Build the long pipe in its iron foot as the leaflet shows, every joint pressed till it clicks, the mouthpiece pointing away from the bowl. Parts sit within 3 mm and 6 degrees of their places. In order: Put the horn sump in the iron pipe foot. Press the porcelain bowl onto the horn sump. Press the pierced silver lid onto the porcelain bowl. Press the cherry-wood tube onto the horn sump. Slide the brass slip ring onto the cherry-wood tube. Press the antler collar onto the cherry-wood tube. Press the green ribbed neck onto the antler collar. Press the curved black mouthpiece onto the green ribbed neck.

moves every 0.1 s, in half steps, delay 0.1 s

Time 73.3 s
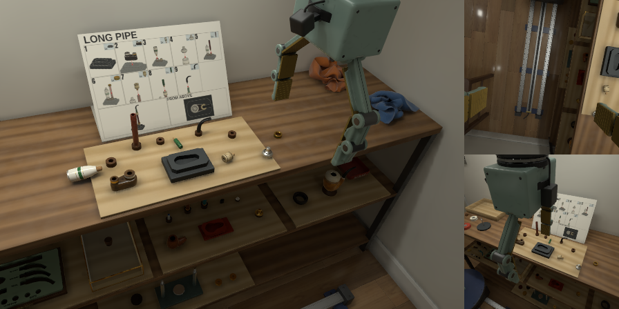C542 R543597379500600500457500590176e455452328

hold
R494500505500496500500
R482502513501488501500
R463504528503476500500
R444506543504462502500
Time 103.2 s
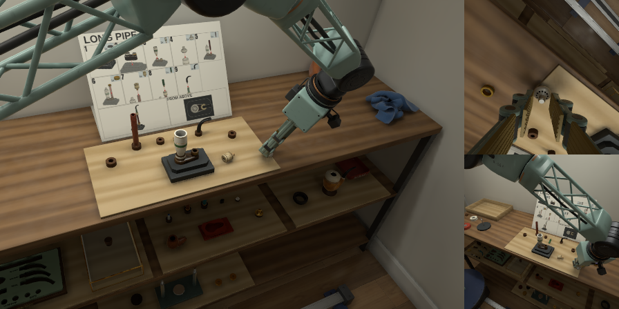C542 R545671451466591523444500417025e494530372

hold
hold
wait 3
R500486500
R496470498
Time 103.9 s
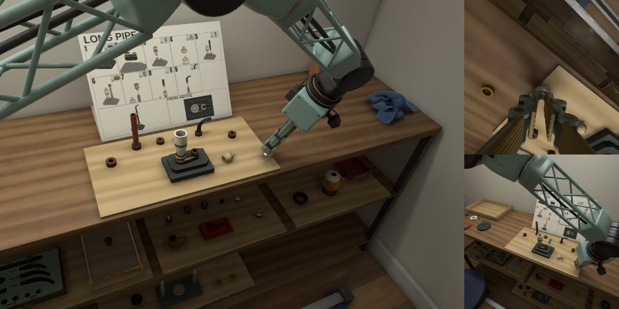C542 R545671451466591523444500417011e494530372

R480448493
R461438487
R434436478
R414442470
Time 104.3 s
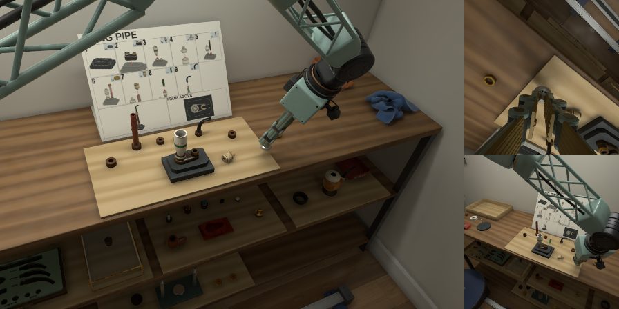C542 R541662450467591524444501417011e490520370

R400446467
R395446465
R394446467
R393446465
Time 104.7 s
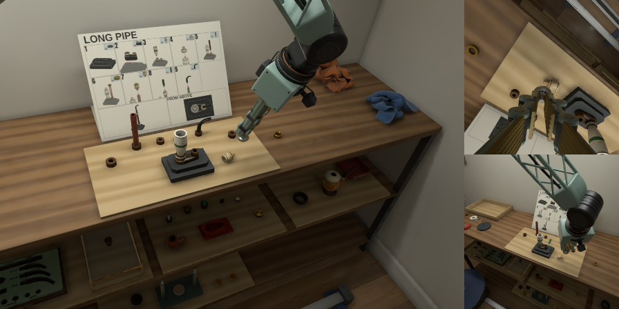C542 R518649442468592525443503418011e475491365

R395446465
R398448468497498506500
R408452470
R419458474
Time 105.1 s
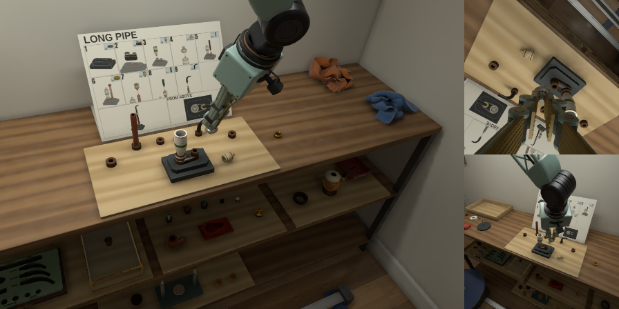C542 R497638435468592525443502418011e461474359

R433472480
R447484483
R469502490
R486512497
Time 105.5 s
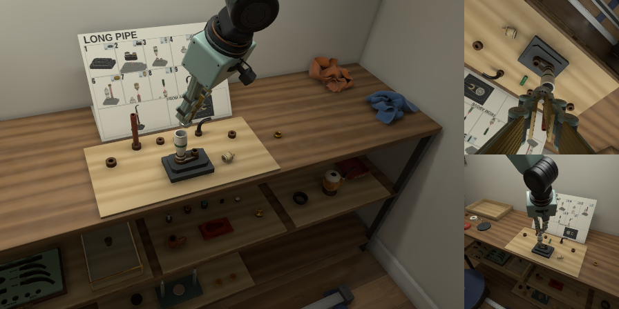C542 R484633431467592524444501417011e454467357

R496514501
hold
hold
hold
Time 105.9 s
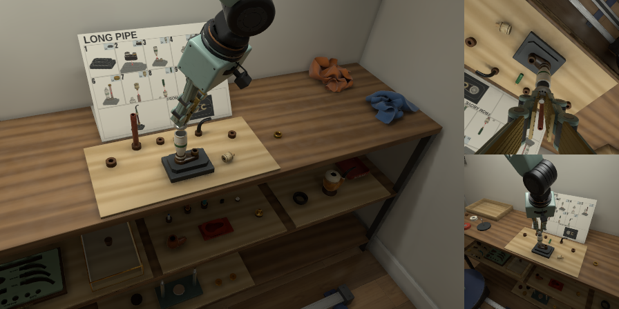C542 R483634431466591523444500417011e455468358

R500510500
R501518499
R500522500
R500518500
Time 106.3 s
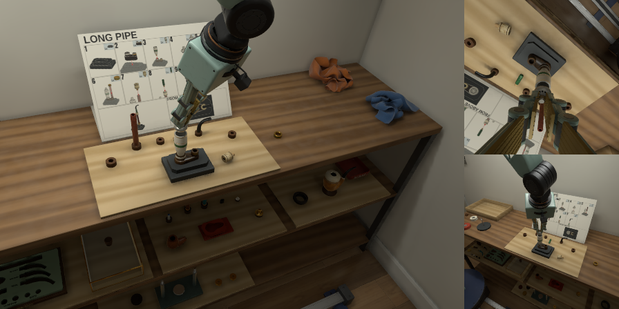C542 R483637431466591523444500417011e457470359

R500516500
R500512500
R500506500
hold
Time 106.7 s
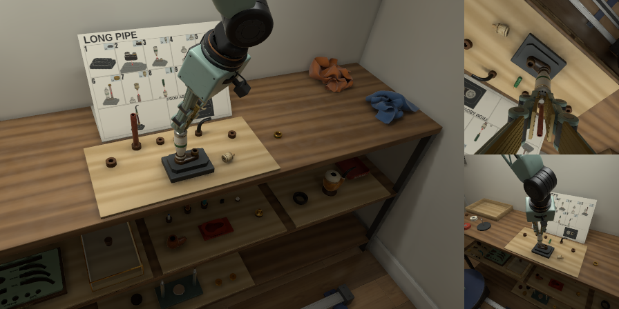C542 R483640431466591523444500417011e458471360

hold
R500508500
R500514500
R500514500
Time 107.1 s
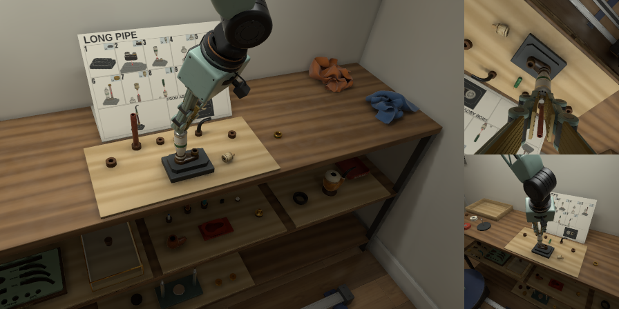C542 R483640431466591523444500417011e458472360

hold
R500506500
R500500500
R500494500
R500490500
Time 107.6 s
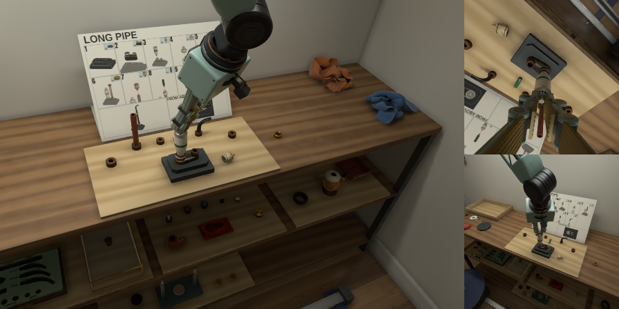C542 R483640430466591523444500417011e458472360

hold
hold
hold
hold
R500504500
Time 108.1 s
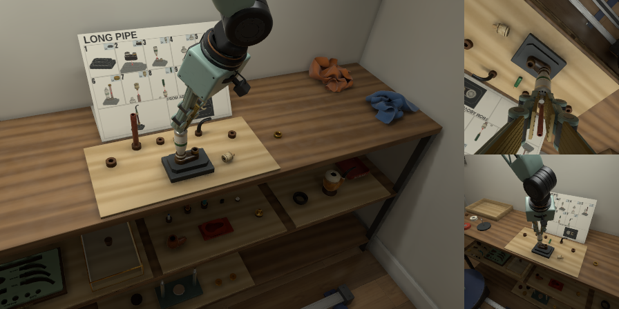C542 R483639430466591523444500417011e457471360

R500508500500500500515
hold
R500502500
hold
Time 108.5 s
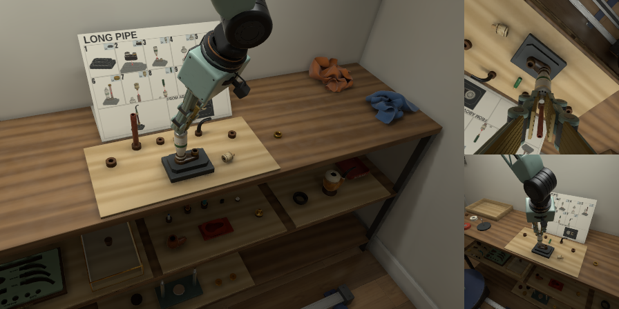C542 R483640431466591523444500417024e458472360

hold
hold
R500486500
R497472503
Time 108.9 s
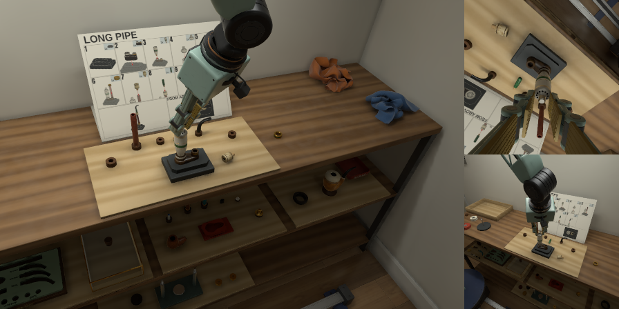C542 R483640431466591523444500417027e457471360

R485452508500494497500
R468448518500486497504
R443464533499474499500
R424490545497466500508
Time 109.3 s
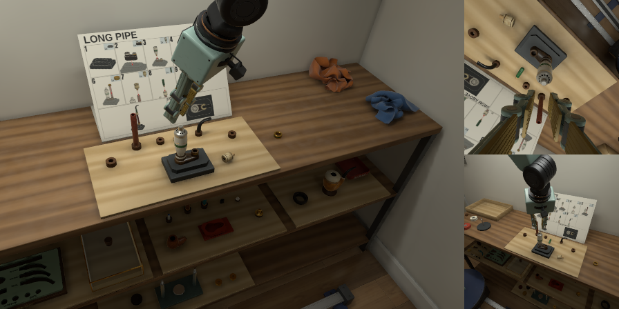C542 R479631433466592521450501414027e452466359

R408510554497458500500
R404514555499458501500
R413516550500462503500
R427518545500468503500
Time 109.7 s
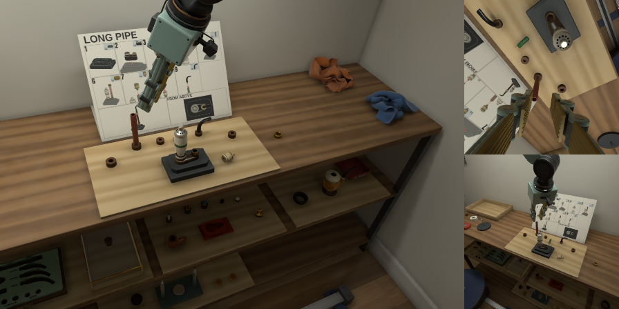C542 R460632444462592509477500403035e443468370

R446526530501476504500
R465534521503484503500
R484532509
R494524503503498503500
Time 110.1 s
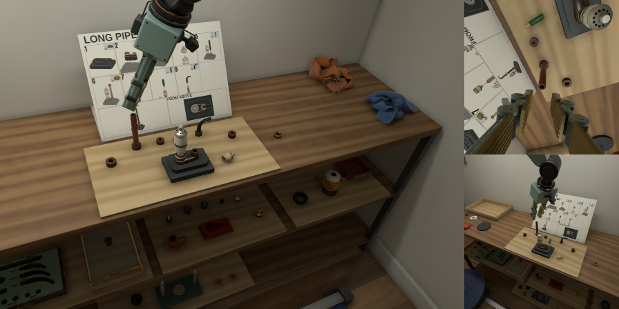C542 R450638450461592502493499400035e438474380

R500512500
R501504499
hold
hold
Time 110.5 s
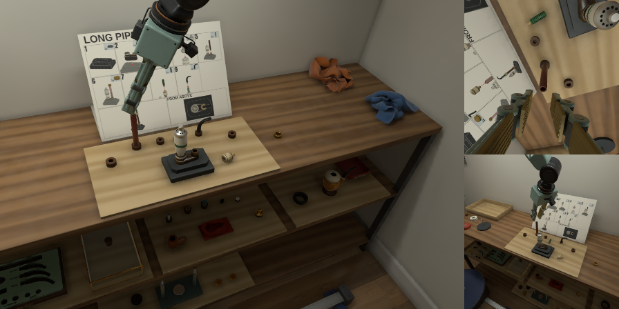C542 R450640450459591503493500400035e439476381

R500516500
R500534500
R500552500
R500556500
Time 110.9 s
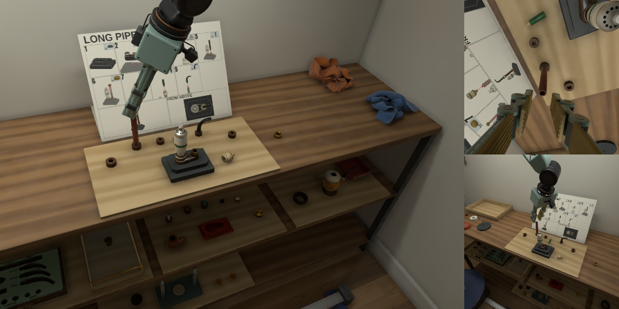C542 R450645450459591503493500400035e440478382

R500546500
R500532500
R501514499500500497500
hold
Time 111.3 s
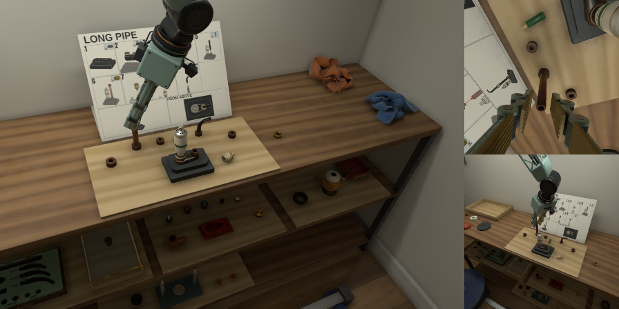C542 R450654450459591503493500400035e443484386

hold
R500500500501502499465
hold
R500498500500500500500
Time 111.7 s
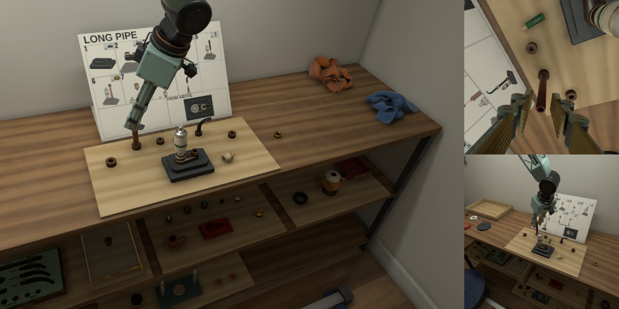C542 R450654450460592504492501400032e443483386

hold
hold
hold
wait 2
R500486500
